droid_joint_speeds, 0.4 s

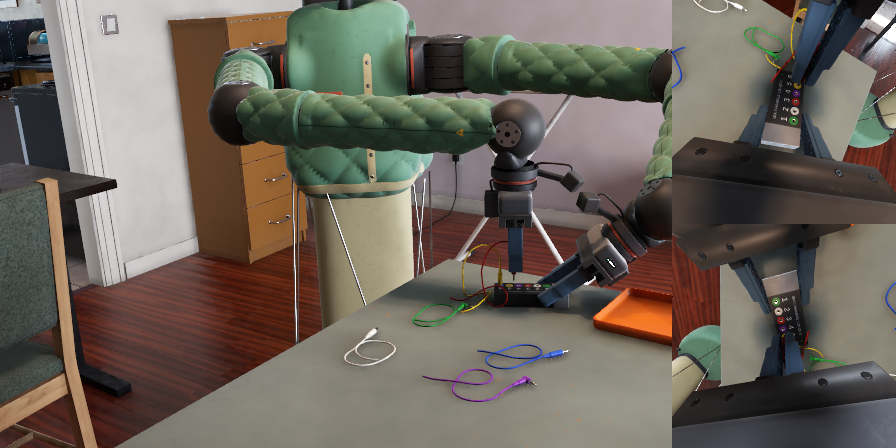R joints 89 -5 -91 63 90 -88 -14, 834 298 60, 0 1 -100, 99 -13 0, 6. L joints 89 55 -103 80 146 -68 88, 852 343 20, -10 -78 -61, -99 13 0, 45. Torso joints 546. Camera 1970 143 479, -95 -10 -29, -8 99 -7

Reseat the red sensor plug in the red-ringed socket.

[-0.02, -0.10, 0.01, -0.13, -0.02, 0.00, -0.03, 1.00, 0.00, 0.00, 0.00, 0.00, 0.00, 0.00, 0.00, 0.68, 0.000]
